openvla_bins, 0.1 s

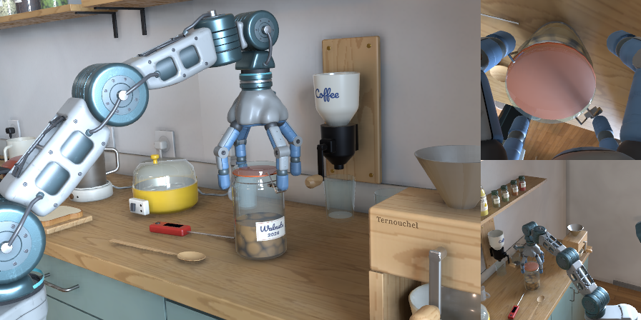R 38 26 1038, 6 98 20, 46 15 -87, 131, tips 0 -76 158, 76 0 158, 0 75 158, -75 0 158. Camera 389, -6 -98 -20

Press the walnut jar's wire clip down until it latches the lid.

128 134 130 128 128 128 188 128 133 129 123 128 129 128 123 129 134 128 128
